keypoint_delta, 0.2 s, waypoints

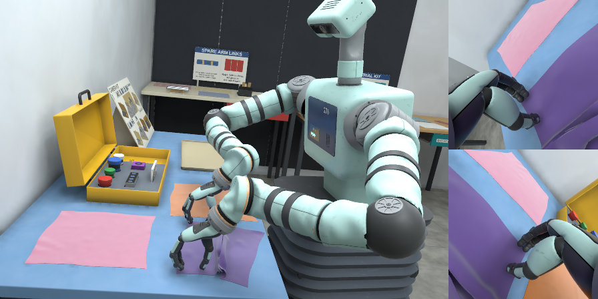R -18 472 931, 0 100 0, -100 0 -3, 33, tips 13 17 105, 18 62 106, 3 62 105. L -20 472 719, 0 100 0, 100 0 2, 32, tips 13 -17 104, 18 -62 105, 4 -62 105. Base. Camera 488, 3 28 96, 99 -11 0

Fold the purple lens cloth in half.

R500501500504499500495499500t500500500i500501500m500501500 L499502499505499500496500500t500500500i500500500m500500500 B500500500
